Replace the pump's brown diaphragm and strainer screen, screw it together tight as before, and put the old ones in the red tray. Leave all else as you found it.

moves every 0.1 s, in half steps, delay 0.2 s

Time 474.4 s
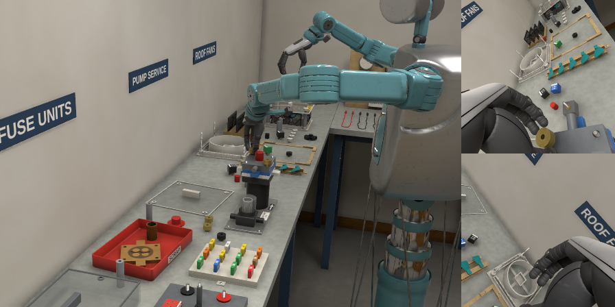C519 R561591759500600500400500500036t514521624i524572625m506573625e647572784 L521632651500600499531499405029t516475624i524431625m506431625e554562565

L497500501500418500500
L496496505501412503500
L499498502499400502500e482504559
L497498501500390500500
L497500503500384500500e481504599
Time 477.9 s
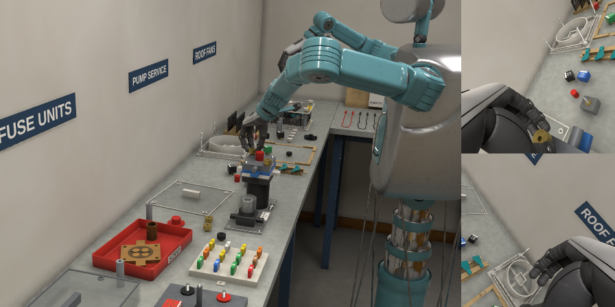C519 R562591759499600500400499500036t514521624i524572625m506573625e648572784 L522632652501600499563499422015t517468624i524440625m506435624e554550572

L493502496501554503500e496564467
L492502497501562503500e493592472
L492502497501572503500e491602489
L491502497502578501500t494489497e493594508
L491502497502590501500e488578540
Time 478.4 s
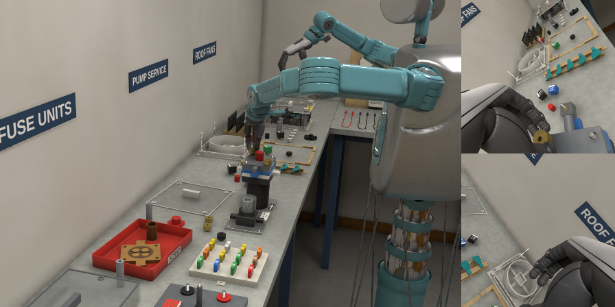C519 R562591759499600500400500500036t514521624i524572625m506573625e647572784 L522632651501600499517499401015t516469624i523441625m506436624e554560567

L491502497501604503500e483552574
L490502499503614503500e479528605
L490502503504618501500e486512628
L492502504504618501500e492498647
L494502506501616503500t496492497
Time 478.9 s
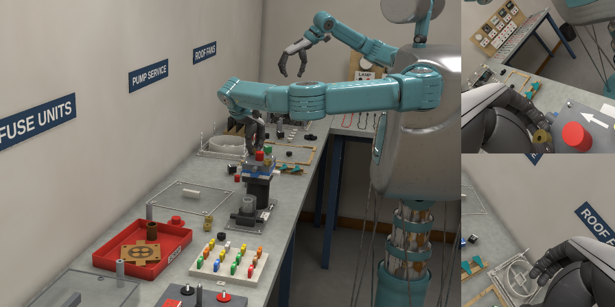C519 R562591759500600501400500500036t514521624i524572625m506573625e647572784 L522632650501600499434500424015t515468624i524440625m506435625e550576580

L496502507501588503500t499496499i500502500m500502500
L497502508501550503500t500501500i500499500m500499500
L498502506501522503500t500501500i500499500
Lt498502500i500498500m500498500
Lt499502500i499498500m500498500
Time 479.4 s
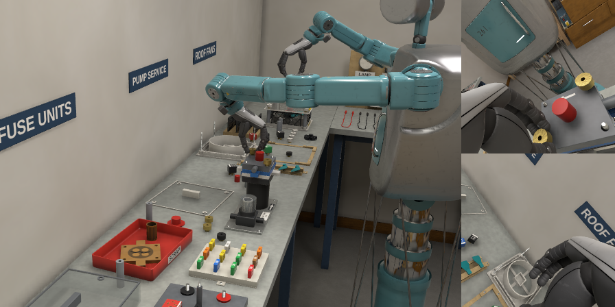C519 R561591759500600500400500500036t514521624i524572625m506573625e647572784 L521632651501600500401501487018t516469624i524439625m506434625e551576611

Lt499503500i499496500m500496500
Lt499503500m500498500
Li500498499m500501500
L500500500500498500500t500502500i500498500
L500500500500462500500i500497500m500501500
